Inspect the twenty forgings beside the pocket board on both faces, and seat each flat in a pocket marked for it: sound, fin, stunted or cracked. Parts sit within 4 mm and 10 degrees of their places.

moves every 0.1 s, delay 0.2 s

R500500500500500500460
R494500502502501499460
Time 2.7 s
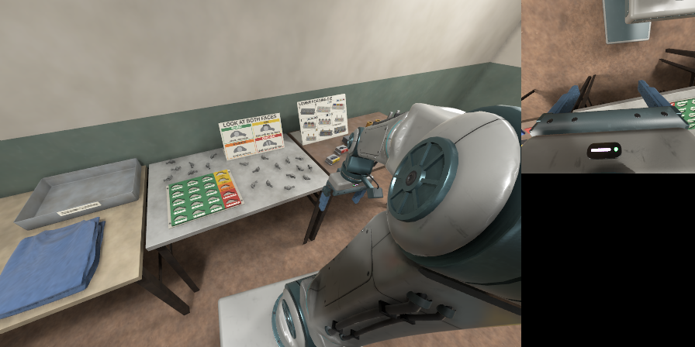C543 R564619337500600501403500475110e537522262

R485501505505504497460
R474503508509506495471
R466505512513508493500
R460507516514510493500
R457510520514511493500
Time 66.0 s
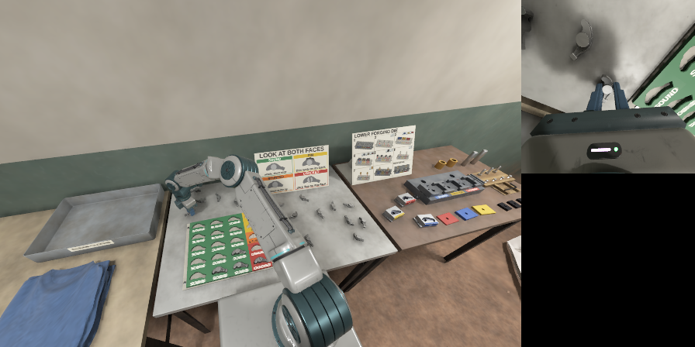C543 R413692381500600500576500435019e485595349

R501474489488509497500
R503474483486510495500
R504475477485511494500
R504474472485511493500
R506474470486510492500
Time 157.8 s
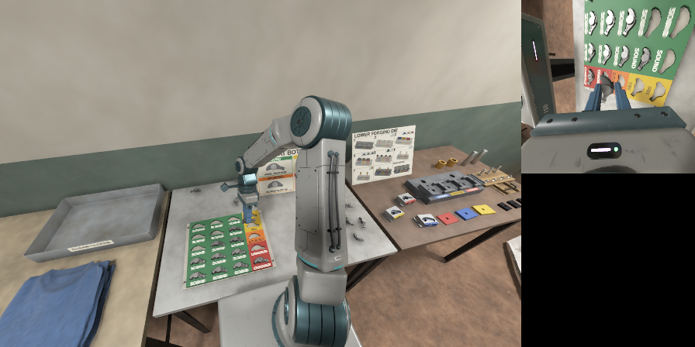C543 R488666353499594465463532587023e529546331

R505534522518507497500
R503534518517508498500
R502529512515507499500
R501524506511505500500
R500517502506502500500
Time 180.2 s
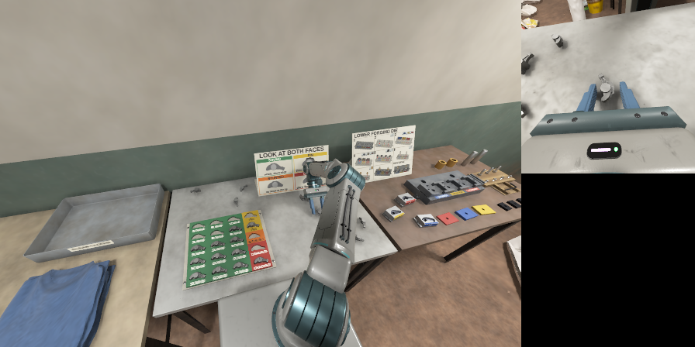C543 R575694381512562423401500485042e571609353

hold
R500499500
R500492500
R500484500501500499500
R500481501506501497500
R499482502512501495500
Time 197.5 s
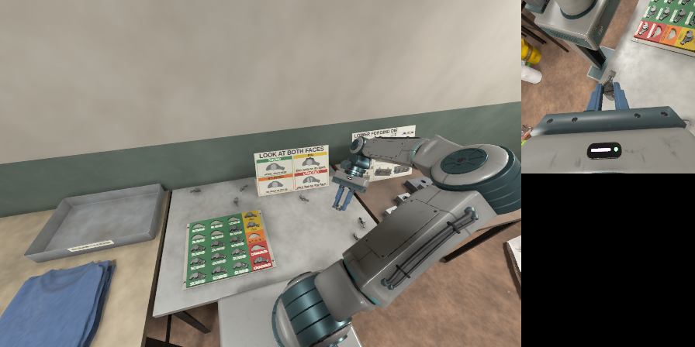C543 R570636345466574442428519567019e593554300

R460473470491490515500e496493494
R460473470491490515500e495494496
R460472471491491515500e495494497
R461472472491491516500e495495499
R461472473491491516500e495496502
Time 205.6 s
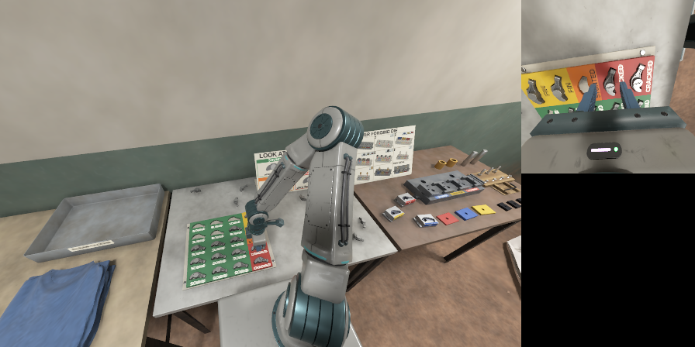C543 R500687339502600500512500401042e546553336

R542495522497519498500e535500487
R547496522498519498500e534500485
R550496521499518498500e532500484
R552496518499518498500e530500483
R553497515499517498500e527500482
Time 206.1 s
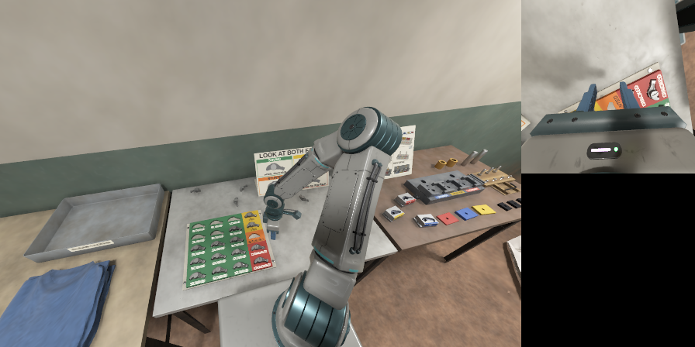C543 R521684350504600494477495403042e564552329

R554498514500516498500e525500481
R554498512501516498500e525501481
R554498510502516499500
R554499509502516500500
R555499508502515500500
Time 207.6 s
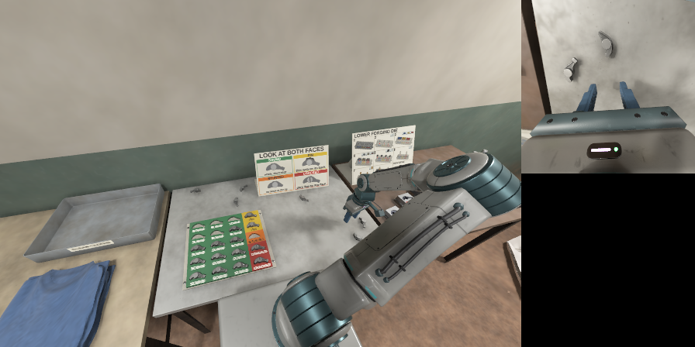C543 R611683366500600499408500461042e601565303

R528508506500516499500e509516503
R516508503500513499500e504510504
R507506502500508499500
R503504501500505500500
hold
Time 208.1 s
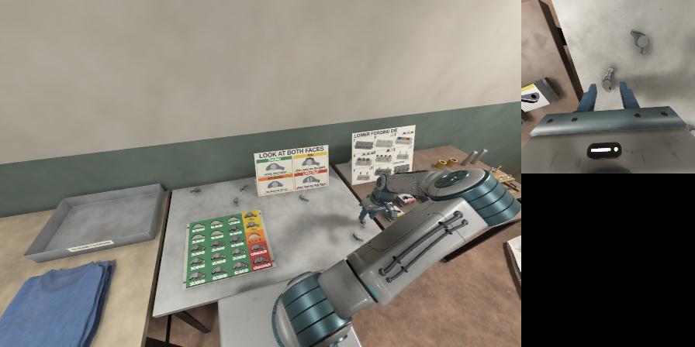C543 R627687369500600500401500488042e605572305

hold
hold
hold
R499505501
R498511501500499500500
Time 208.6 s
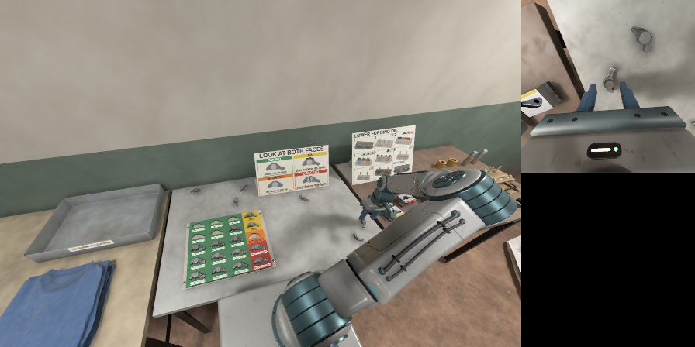C543 R627687369500600500400500491042e605573305

R499514501
R500513500
R500511500
R500507500
R500504500
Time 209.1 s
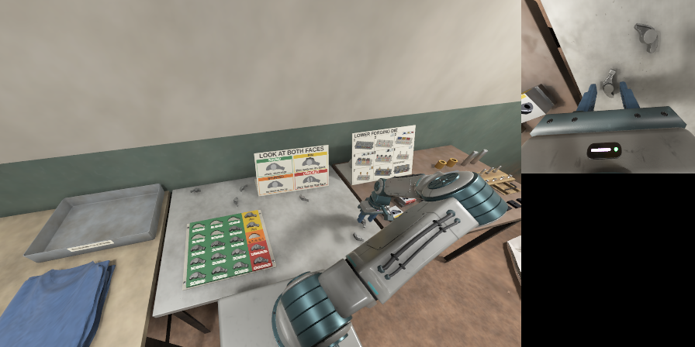C543 R627694369500600500400500490042e606576307

hold
hold
hold
R499499500500499500460
R499499500500499500460
R500500500500500500463
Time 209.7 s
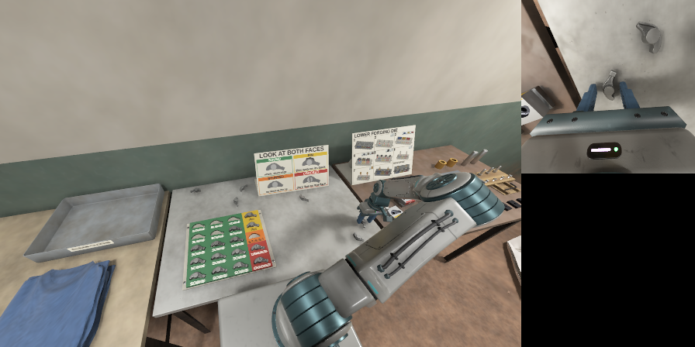C543 R627695369500600500401500490037e606577308

hold
R500496500
R500488500
R497478498497498500500
R492470494492495501500
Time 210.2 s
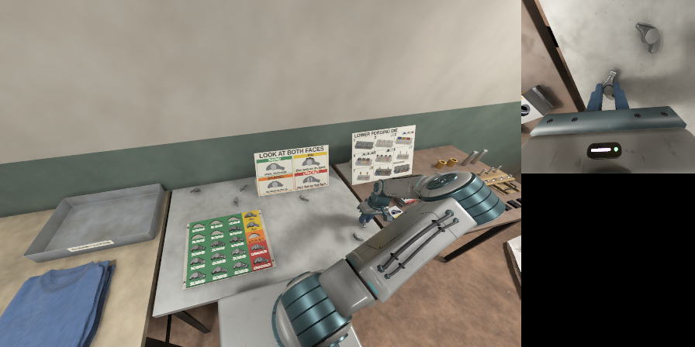C543 R627692369500600500401500490019e605576307

R482468489488493503500
R470467485485492505500e488482502
R460468481485492507500e487482501
R456470478485493508500e486482501
R454472478486494508500e486484501
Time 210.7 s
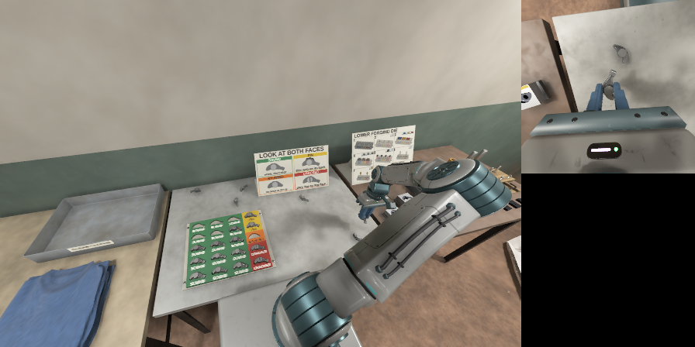C543 R615676363495598479403490478019e599566307

R454473478487495509500e487485500
R453474477487495509500e488486501
R453475476486495509500e488487502
R452476477486495509500e488489502
R452475477487495509500e488490502
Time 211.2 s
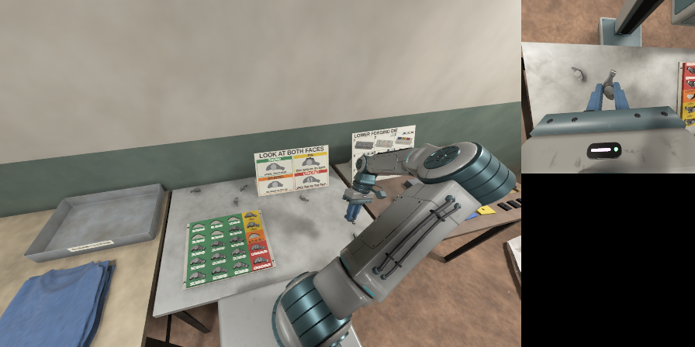C543 R590662350484588454408470473019e592557308

R453475476487494509500e488491502
R453475476487494509500e489492504
R453475476486495509500
R454474476486495509500
R454474476486494509500
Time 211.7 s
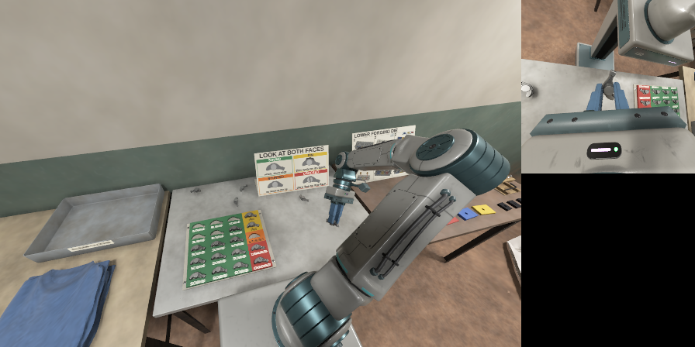C543 R564648338477571433418449474019e585552309

R454473476486494510500
R455473476486494510500e491498507
R456473476486493509500e491499508
R456472477486493509500e490499510
R456471477486493509500e488499511
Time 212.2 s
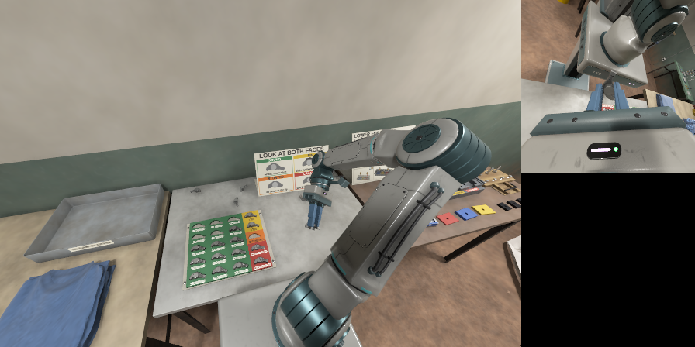C543 R540634324477548415431431480019e578549312

R458470477486493509500e487499511
R459469477486493509500e487500512
R459468477486493509500
R459467477486494509500
R460467477486494509500
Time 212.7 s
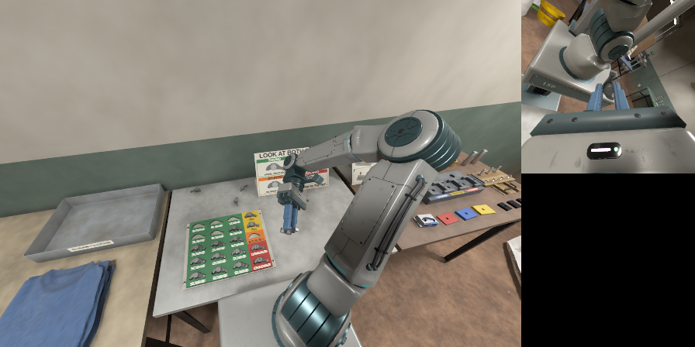C543 R517617312484522404445417490019e571548318

R461466478487493508500
R462465479487493508500
R462465479487494508500e481503515
R462464479486494508500
R463464479486495508500e483511520
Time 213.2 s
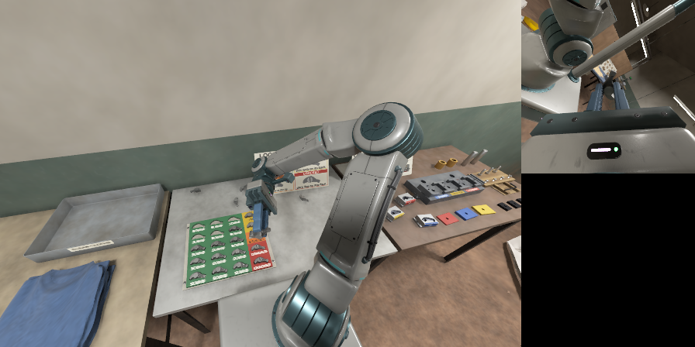C543 R496599300496497400459409505019e560547325

R464466480487496507500e493523528
R468467483488496506500e493527529
R474472487490497505500e487517521
R479479489492498504500
R487487492495499502500
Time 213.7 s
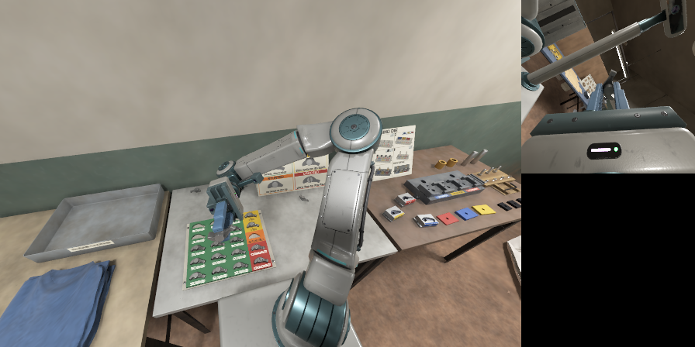C543 R479581290507475403470407522019e552556337

hold
R499499500
hold
hold
R497510504504501502500
R493521508509501503500
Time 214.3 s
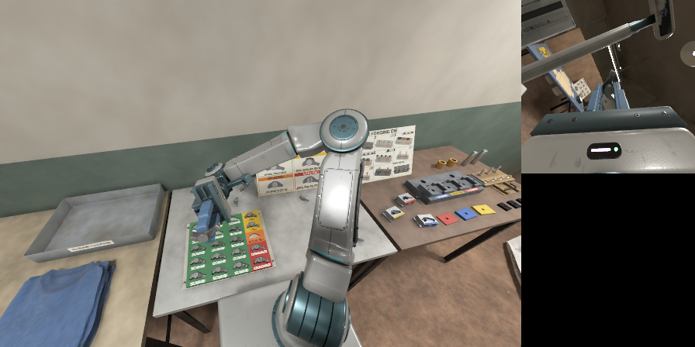C543 R475578288509471405471408525019e549557339

R488531512513501504500
R486538514517501505500
R486541515519500506500
R486542516519500506500
R486542517519500506500
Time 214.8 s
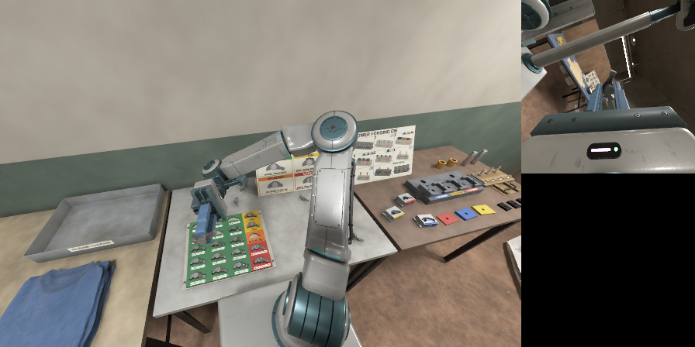C543 R470593294509493401478403505019e543560343

R487541518519500506500
R488540518519500505500
R489540519519500505500
R489540521519499506500
R490540522519499505500e490503503
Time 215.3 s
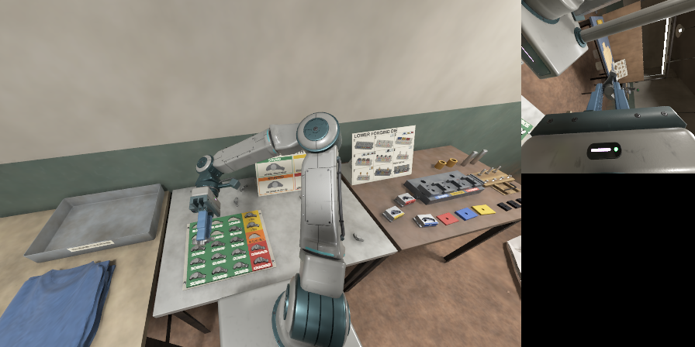C543 R463616303508528404489405471019e536562345

R490539523519499505500
R491538524519498505500
R491538526519498505500
R491538527519497505500
R492537528519497504500
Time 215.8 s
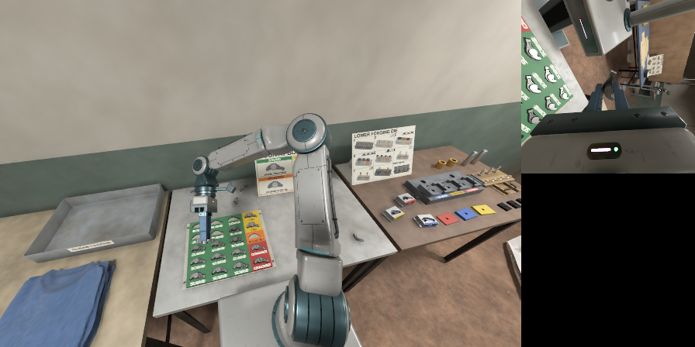C543 R457638316506560420499420440019e530563346

R492536529519497504500
R492536530519497504500
R493536531519496504500
R494535531519496504500e489503500
R494533531519496503500e488503500
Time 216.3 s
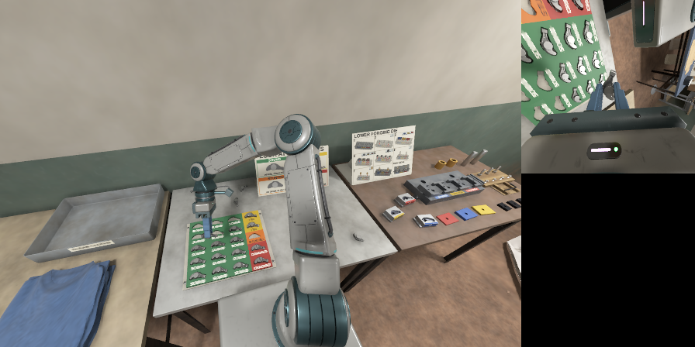C543 R453658332504584446508446416019e522563346

R495533530519496503500
R495533528519496503500
R497532524519496502500
R498530520519496502500
R498526514516496502500
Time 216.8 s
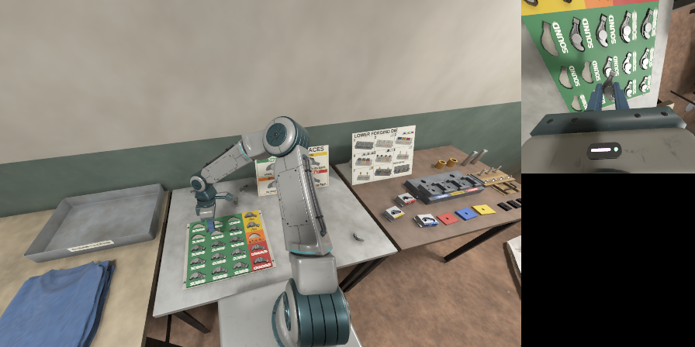C543 R450676349502598478518478404019e514564345

R499522507512497501500
R501516502
R501511500502500500500
R501506500
hold
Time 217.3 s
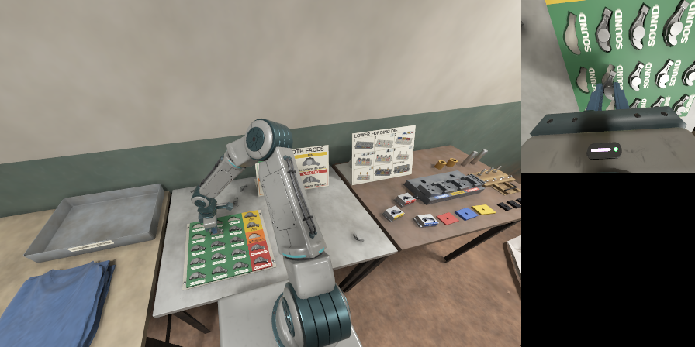C543 R449688354501600500523500403019e505564343

hold
hold
R500504500500499500500
R500508501
R500508501
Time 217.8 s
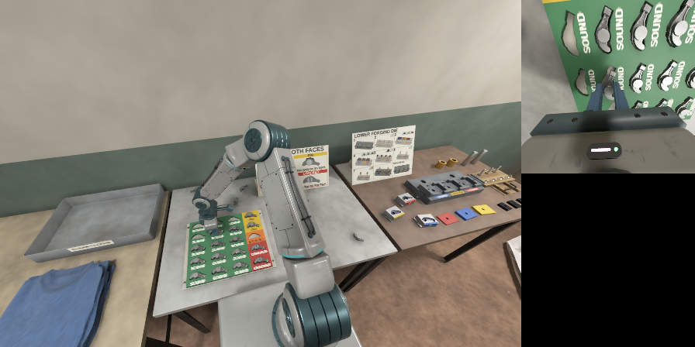C543 R449690354501600500524500403019e504565343

R500505501
R501503500
hold
hold
hold
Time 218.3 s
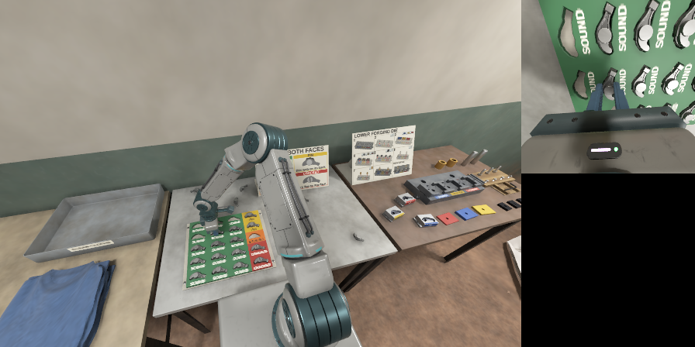C543 R449693354501600500524500403019e503566344

R500500500500500500523
hold
hold
hold
R500495500
R500488500
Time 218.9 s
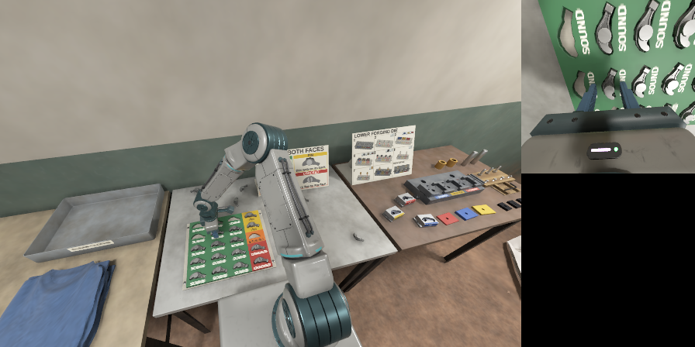C543 R449693354501600500524500403042e503566344

R509483499499503499500
R524483499496509497500
R540486498493513495500e530490501
R550489499493513495500e535490500
R555492498494512495500e535489497
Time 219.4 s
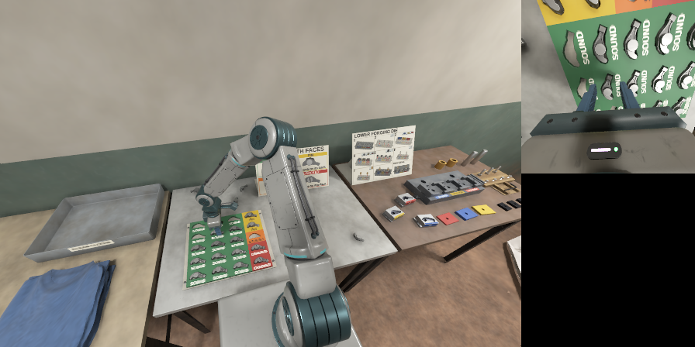C543 R459686354505600495512494401042e512561342

R556493498495510495500e534489495
R556494499496509495500e533489494
R556494499496509495500
R556495498496509494500
R556496498496509494500
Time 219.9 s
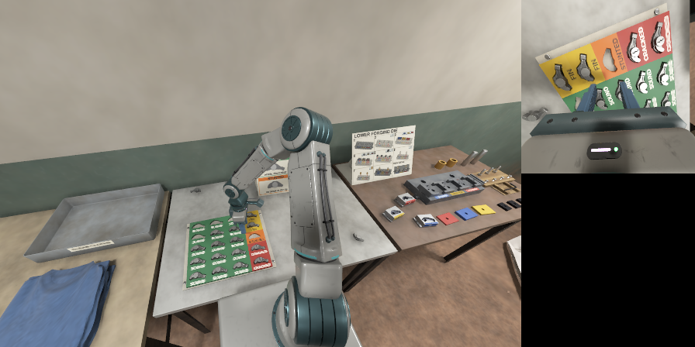C543 R489682353511598484492485401042e530555339

R556496499496509494500
R556496499497509494500
R556497498497509494500
R556497497497509494500e524497490
R556498497497509493500e523498491
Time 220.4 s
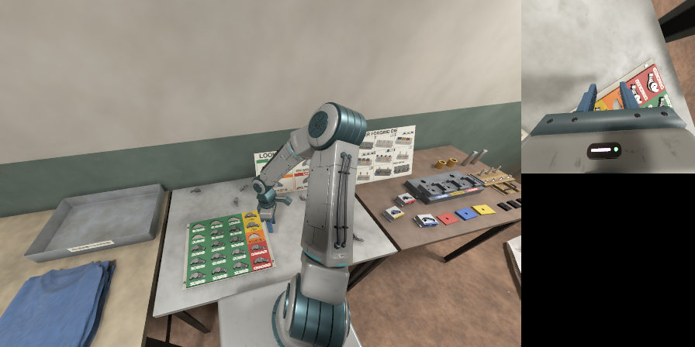C543 R520680353518595475473481406042e544550334

R556498497498509493500
R556499498498508493500
R556499497498508492500
R556500497498509492500
R556501497498509493500
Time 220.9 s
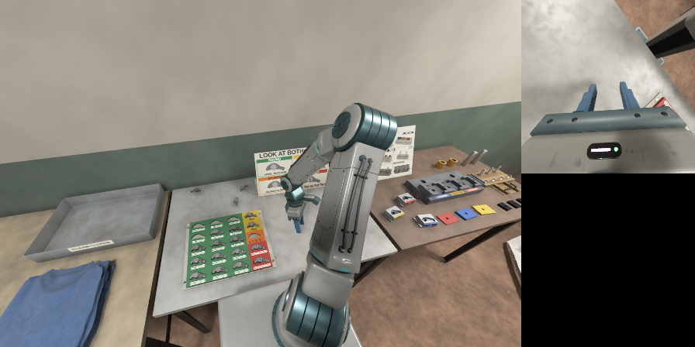C543 R551679351525591468456481412042e555550330

R556502496498508493500e519506498
R556502496499508492500e519507499
R556503496499508491500e517509500
R556504496499508491500
R555505496499509491500
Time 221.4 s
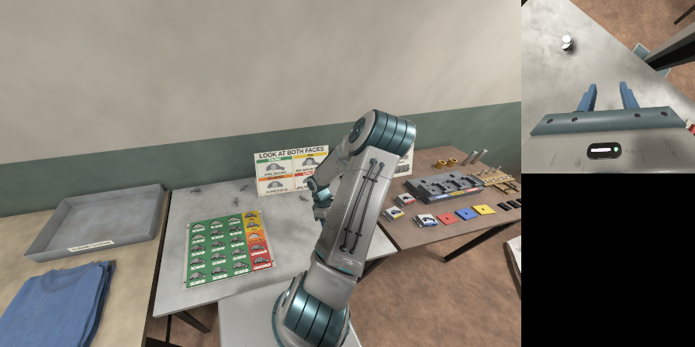C543 R581680349532586460440486421042e565553329

R555506496499510491500
R550507495499509491500
R541508496499509490500
R528508498499507491500
R514506499499505493500
